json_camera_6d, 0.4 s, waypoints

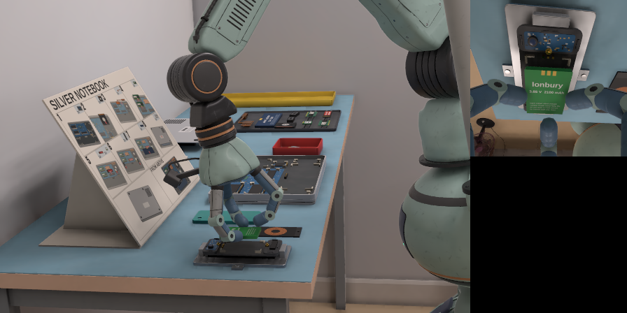R 24 115 1135, 32 92 20, 57 -36 74, 34, tips 0 -32 134, 22 14 134, -14 8 129. Base. Camera 435, -5 -97 -24
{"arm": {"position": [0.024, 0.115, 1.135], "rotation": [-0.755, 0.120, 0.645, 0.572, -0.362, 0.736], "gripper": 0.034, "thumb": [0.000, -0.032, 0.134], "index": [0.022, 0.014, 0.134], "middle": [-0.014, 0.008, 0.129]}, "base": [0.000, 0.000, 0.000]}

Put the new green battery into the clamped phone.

{"arm": {"position": [0.027, 0.130, 1.138], "rotation": [-0.755, 0.121, 0.645, 0.572, -0.361, 0.737], "gripper": 0.019, "thumb": [0.000, -0.025, 0.131], "index": [0.017, 0.006, 0.130], "middle": [-0.014, 0.008, 0.128]}, "base": [0.000, 0.000, 0.000]}
